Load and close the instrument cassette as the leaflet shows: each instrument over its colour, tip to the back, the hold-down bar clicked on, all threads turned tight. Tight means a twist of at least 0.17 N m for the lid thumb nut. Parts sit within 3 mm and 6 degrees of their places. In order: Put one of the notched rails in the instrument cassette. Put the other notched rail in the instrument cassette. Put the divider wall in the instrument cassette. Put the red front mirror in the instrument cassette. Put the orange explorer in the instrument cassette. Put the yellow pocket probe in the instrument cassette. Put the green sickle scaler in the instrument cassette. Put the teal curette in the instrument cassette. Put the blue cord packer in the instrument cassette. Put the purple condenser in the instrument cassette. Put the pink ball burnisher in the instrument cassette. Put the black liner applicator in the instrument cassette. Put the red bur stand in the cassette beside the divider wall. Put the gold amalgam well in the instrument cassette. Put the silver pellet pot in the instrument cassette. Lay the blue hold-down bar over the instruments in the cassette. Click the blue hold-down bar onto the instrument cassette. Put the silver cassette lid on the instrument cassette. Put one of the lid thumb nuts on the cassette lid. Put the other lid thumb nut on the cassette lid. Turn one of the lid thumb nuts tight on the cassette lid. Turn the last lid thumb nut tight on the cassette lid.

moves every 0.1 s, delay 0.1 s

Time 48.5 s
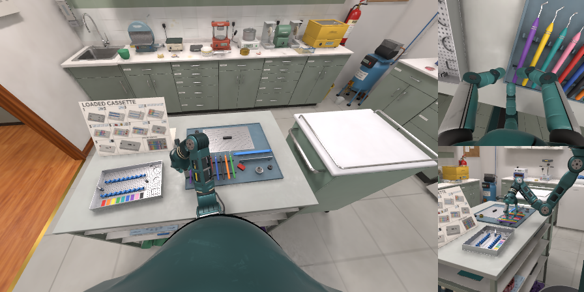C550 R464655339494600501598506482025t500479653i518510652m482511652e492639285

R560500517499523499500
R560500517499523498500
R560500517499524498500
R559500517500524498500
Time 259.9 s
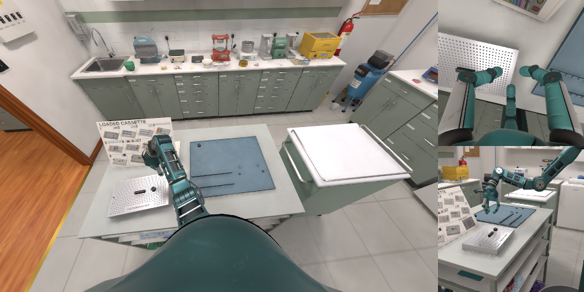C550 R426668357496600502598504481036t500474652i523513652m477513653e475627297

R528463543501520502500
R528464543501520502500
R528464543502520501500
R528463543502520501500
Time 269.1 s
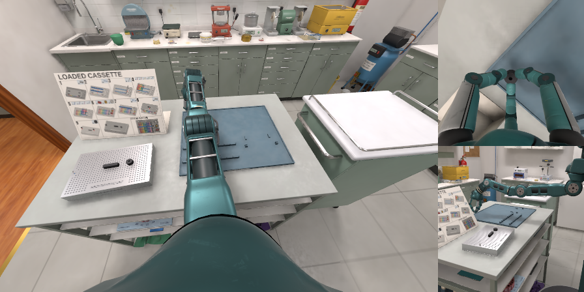C550 R466623418494599515536516408018t500483652i515509652m485509652e487577329

R500484500i483489489m518488489e500483500
R500484500i483489489m518488489e500484499
R500486500i483489489m518488489e500485499
R500484500i483489489m518487489e500484499
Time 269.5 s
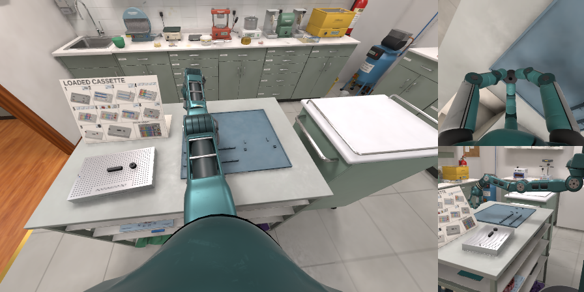C550 R466623418494599515536516408018t500483652i515509652m485509652e487576329

R500484500i483489490m518487489e500484499
R500483500i483488490m518487489e500484499
R500483499i483488490m518487489e500484500
R500482500i483488489m518487489e500482499
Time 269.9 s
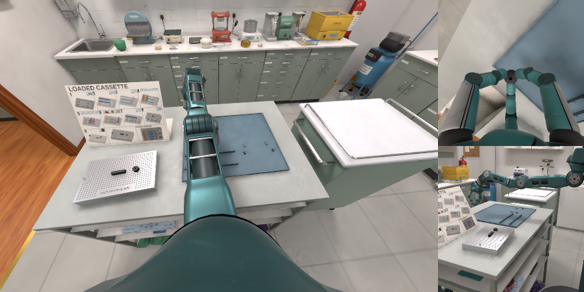C550 R466623418494599515536516408018t500483652i515509652m485509652e487577329

R500484500i483488489m518487489e500483500
R500484500i483488489m518487489e500484500
R500485500i483488489m518487489e500485500
R500485500i483488489m518487489e500485500
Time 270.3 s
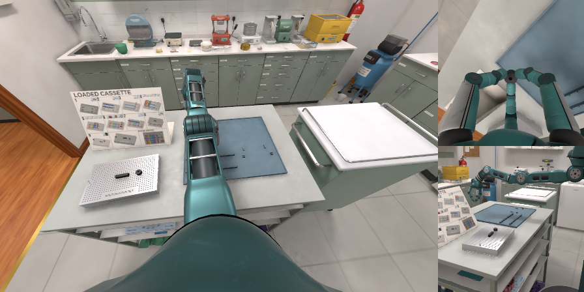C550 R466623418494599515536516408018t500483652i515509652m485509652e487576329

R500485500i483488489m518487489e501485499
R500483500i483488489m517487489e501483499
R500481500i483488489m517487489e501481499
R500480500i483488489m517487489e500481499
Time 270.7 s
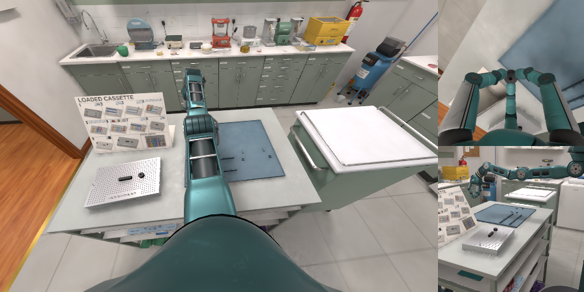C550 R466623418494599515536516408018t500483652i515509652m485509652e487577328

R500481500i483488489m517486489e500482500
R500485500i483488489m517486489e500485500
R500486500i483488489m517486489e501486499
R500486500i483488489m517486489e501485499
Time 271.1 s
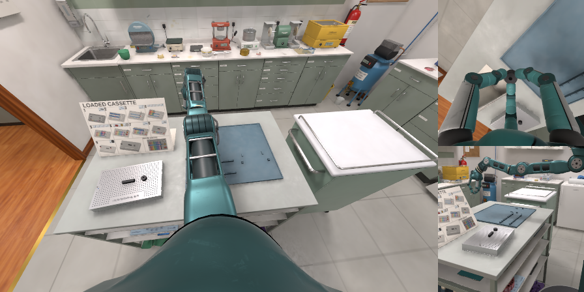C550 R466623418494599515536516408018t500483652i515509652m485509652e487576329

R500484500i484487489m517486489e501483499
R500481499i484487489m517486489e500482500
R500479500i484487489m517486489e500481499
R500482500i484487489m517486489e500483500
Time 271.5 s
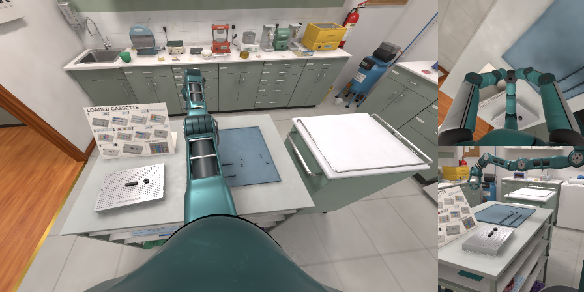C550 R466623418494599515536516408018t500483652i515509652m485509652e487576329

R500485500i484487489m517486489e500484499
R500484500i484487489m517486489e500483500
R500482500i484487489m517486489e500483500
R500483500i484487489m517486489e500484500
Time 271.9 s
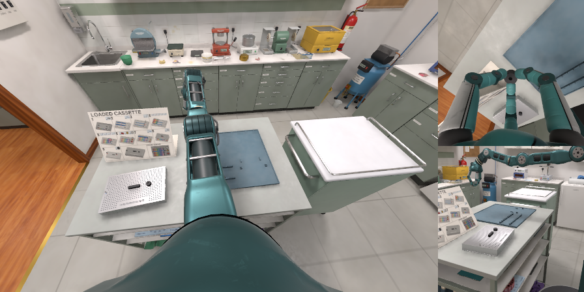C550 R466623418494599515536516408018t500483652i515509652m485509652e487576328

R501485500i484487489m517486489e500485500
R501485500i484487489m516485489e500485500
R500486500i484487489m516485489e500485499
R500484500i484487489m516485489e500484499
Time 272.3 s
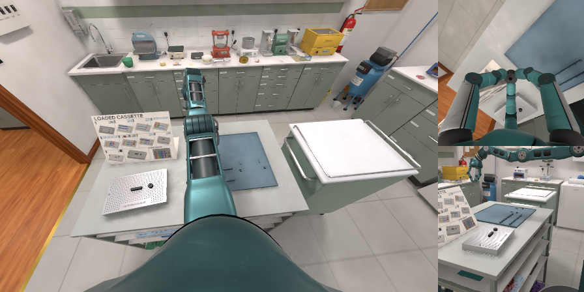C550 R466623418494599515536516408018t500483652i515509652m485509652e487577329

R500483500i484487489m516485489e500483499
R500485500i484487489m516485489e500484499
R500490500i484487489m516485489e500487499
R500495500i484487489m516485489e500492499
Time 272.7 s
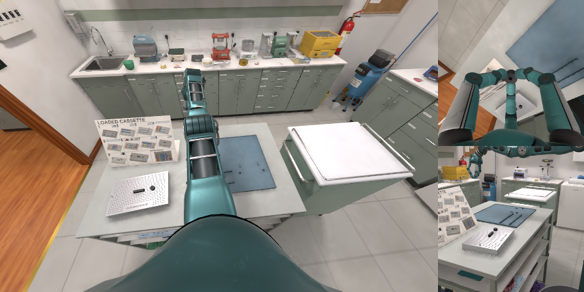C550 R466624418494599515536516408018t500483652i515508652m485509652e487576329

Rt500517491i484487489m516485489e500497499
Ri484487489m516485489
Ri485487489m516485489
Ri485487490m516485490
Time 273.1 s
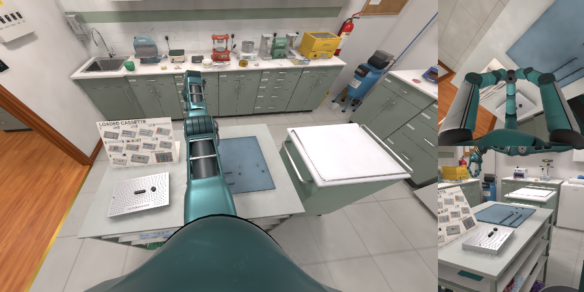C550 R466625418494599515536516408018t500483652i515509652m485509652e487577328

Ri485487490m516485490
Ri485487490m516485489 B500500499
Ri485487490m516485489 B499500493
Ri485487490m516485489 B497500483
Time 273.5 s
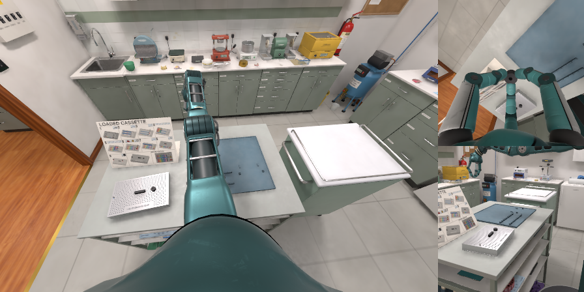C550 R466625418494599515536516408018t500483652i515509651m484509652e487577328

Ri485487490m516485489 B495500473
R502499499i485487490m516484489 B494500464
Ri485487490m516484489 B492500455
R502499499i485487490m516484489 B491500447
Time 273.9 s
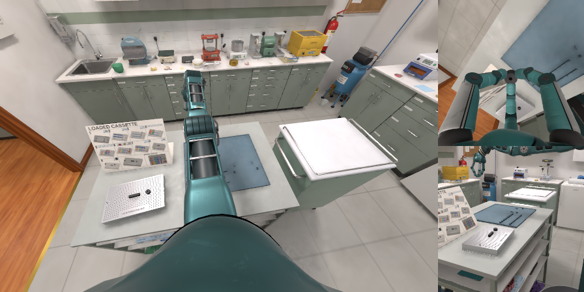C551 R466625418494599515536516408018t500483652i515509651m484509652e487577328

R502499500i485487490m516484489 B490501440
Ri485487490m516484489 B489501434
Ri485487490m516484489 B487501430
R501500499i485487490m516484489 B487501426
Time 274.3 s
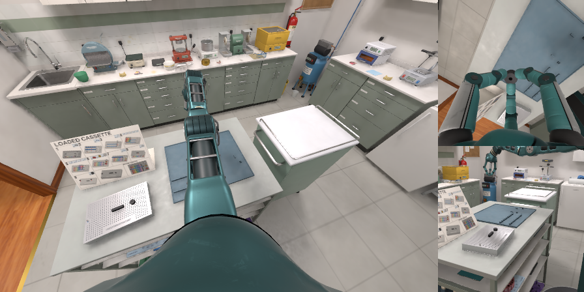C551 R467625418494599515536516408018t500483652i515509651m484509652e487577328

Ri485487490m516484489 B487501422
Ri485487490m516484489 B486501420
Ri485487491m516484489 B485501419
Ri485487491m516484489 B486501420
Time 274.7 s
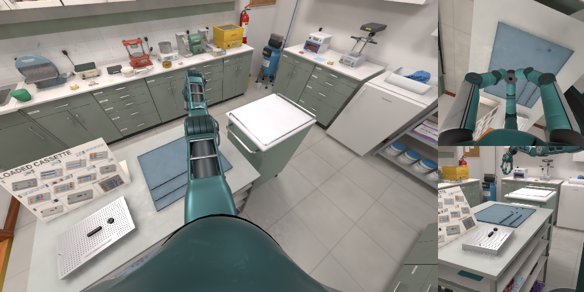C551 R467625418494599515536516408018t500483652i515509651m484509652e487577328

Ri485487491m516484489 B487501422
Ri485486490m516484489 B487501425
Ri485486490m516484489 B487501429
Ri485486490m516484489 B488501434
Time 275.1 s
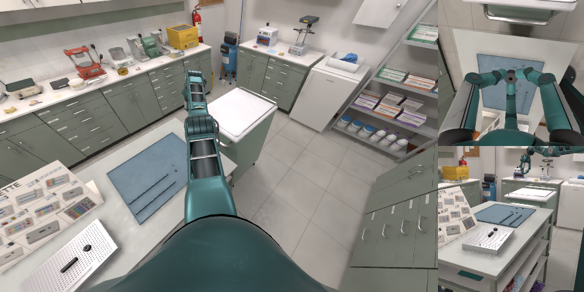C550 R467625418494599515536516408018t500483652i515509652m484509652e487577329

Ri485486490m516484489 B490501441
Ri485486490m516484489 B491501447
R498500500i485486490m516484489 B492501455
Ri485486490m516484489 B494501464
